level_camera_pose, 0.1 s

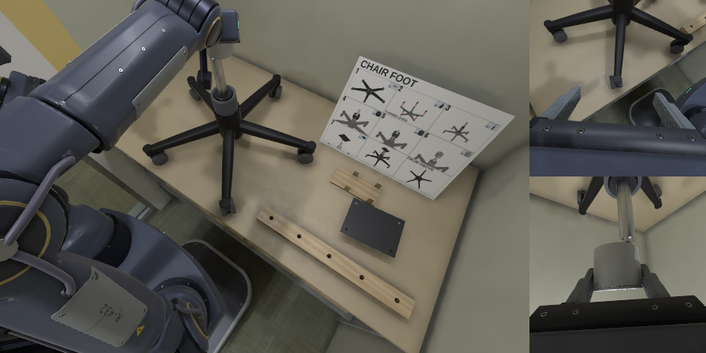R -110 323 509, -2 62 78, -100 1 -2, 64. L -491 458 409, 59 79 19, 31 0 -95, 110. Base. Camera 743, -2 89 45, 100 2 0
R473581377498562578400501498064 L377614352559579519531500405110 B500500500

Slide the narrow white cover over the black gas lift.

R468581381499562578400501498054 L377615352559579519531500405110
